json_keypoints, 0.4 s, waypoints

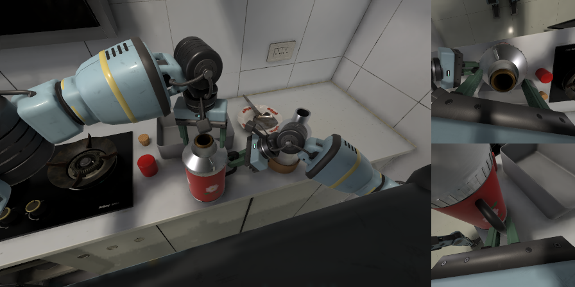R 457 -171 101, 31 64 -71, 90 -44 0, 14. L 445 -78 244, -1 0 -100, 37 93 -1, 85. Base. Head -16 49. Camera 125 -21 610, 63 -18 -76, -27 -96 0
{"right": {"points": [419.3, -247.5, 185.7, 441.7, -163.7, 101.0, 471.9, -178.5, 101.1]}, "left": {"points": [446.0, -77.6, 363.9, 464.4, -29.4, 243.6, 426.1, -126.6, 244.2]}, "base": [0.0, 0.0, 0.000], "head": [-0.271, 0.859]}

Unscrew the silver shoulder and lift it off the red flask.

{"right": {"points": [418.6, -247.2, 184.8, 447.0, -166.5, 100.1, 465.0, -175.2, 100.2]}, "left": {"points": [444.1, -76.8, 362.7, 464.2, -29.3, 242.4, 422.6, -125.2, 243.0]}, "base": [0.0, -0.1, 0.000]}
